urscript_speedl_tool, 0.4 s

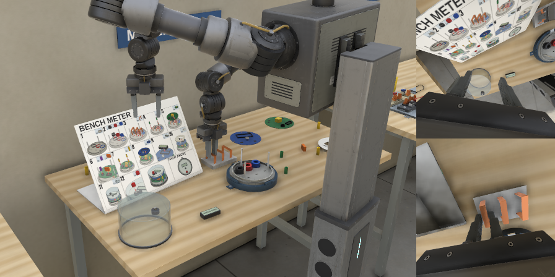R 22 842 1617, 0 100 0, 79 0 61, 17. L -185 575 1372, 0 100 0, 100 0 4, 60. Base. Camera 893, 0 43 90, 100 -1 0

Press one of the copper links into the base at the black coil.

speedl(in_tool([-0.002, -0.001, -0.012, 0.00, 0.00, 0.00]), a=5) # right
rq_move(254) # right
speedl(in_tool([0.000, 0.000, 0.000, 0.00, 0.00, 0.00]), a=5) # left
rq_move(116) # left
set_base([0.000, 0.000, 0.000])
